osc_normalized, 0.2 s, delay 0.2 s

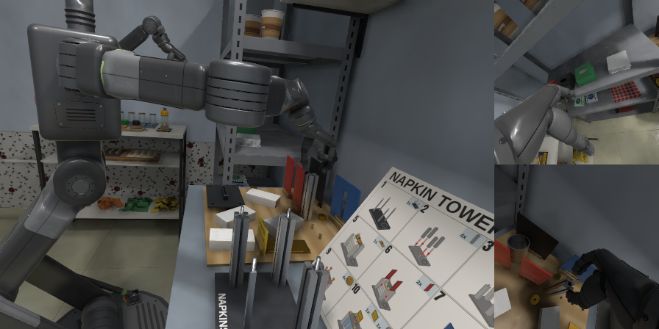R 570 -311 181, 0 0 -100, 96 -29 0, 38, tips 15 20 124, 23 73 125, 7 73 126, -10 40 66, -21 39 59. L 340 426 399, 0 0 -100, -100 0 0, 96, tips 15 12 123, 21 -106 124, 4 -106 125, -13 -107 122, -28 -104 102. Base. Camera 39 -859 399, 46 83 -30, 88 -46 9

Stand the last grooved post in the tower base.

[-0.009, -0.003, -0.034, 0.000, 0.000, 0.000, 0.21, 0.000, 0.000, 0.000, 0.000, 0.000, 0.000, 0.000, 0.000, 0.000, 0.000, 0.000, 0.000, 0.000, 0.000, 0.000, 0.000, 0.000, 0.000, 0.000, 0.000, 0.000, -1.00, 0.000, 0.000, 0.000, 0.000, 0.000, 0.000, 0.000, 0.000, 0.000, 0.000, 0.000, 0.000, 0.000, 0.000, 0.000, 0.000, 0.000, 0.000]
